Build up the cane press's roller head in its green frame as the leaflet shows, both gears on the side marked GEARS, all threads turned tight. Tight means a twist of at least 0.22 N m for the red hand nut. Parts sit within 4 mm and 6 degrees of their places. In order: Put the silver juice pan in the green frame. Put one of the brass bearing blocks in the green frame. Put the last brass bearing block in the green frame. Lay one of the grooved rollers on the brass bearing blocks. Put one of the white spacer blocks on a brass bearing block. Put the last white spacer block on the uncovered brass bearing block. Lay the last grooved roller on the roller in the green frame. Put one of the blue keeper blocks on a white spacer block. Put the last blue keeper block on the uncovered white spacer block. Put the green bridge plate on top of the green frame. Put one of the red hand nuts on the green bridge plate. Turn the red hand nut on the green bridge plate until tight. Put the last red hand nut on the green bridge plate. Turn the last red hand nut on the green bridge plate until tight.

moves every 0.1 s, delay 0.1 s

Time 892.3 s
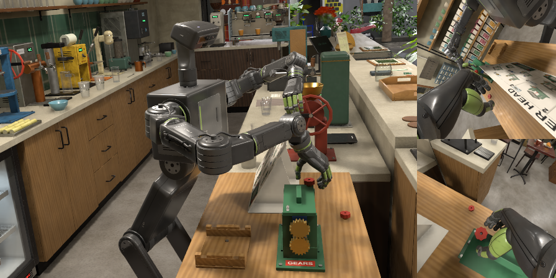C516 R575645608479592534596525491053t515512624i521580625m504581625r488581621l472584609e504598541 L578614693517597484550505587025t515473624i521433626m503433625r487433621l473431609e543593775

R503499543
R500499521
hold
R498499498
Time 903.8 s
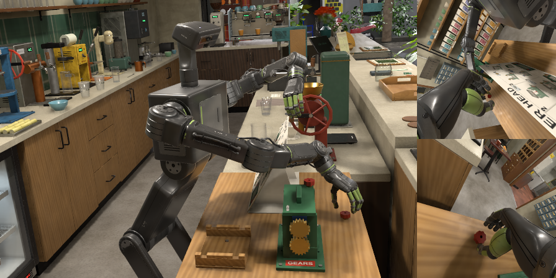C516 R609684625500600500587500450049t515515624i521579626m504579626r488579621l472581609e531618587 L578614693517597484550505587025t515473624i521433626m503433625r487433621l473431609e544594775

R499506500
R499512501
R499514501
R499512500
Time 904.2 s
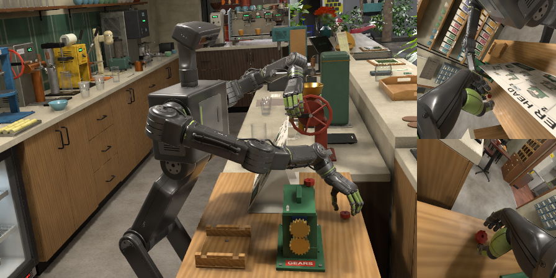C516 R609686625500600500587500450049t515515624i521579626m504579626r488579621l472581609e531619588 L578614693517597484550505587025t515473624i521433626m503433625r487433621l473431609e544594775

R498507500
hold
hold
hold
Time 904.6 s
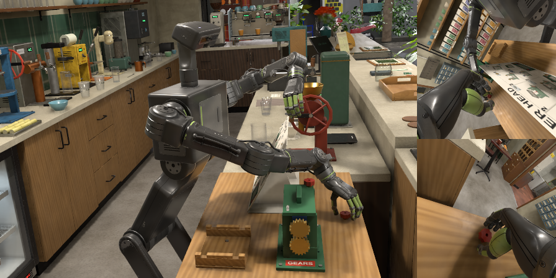C516 R609690626500600500587500450049t515515624i521579626m504579626r488579621l472581609e531621589 L578614693517597484550505587025t515473624i521433626m503433625r487433621l473431609e544594775

Rt500512500i500488499m500487499r500488500l500489500
hold
Rt501504500i500498500m500499500r500494500l500494500
Rt501513497i500495499m500498499r500497500l500496500
R499499499t503527492i499488497m500494498
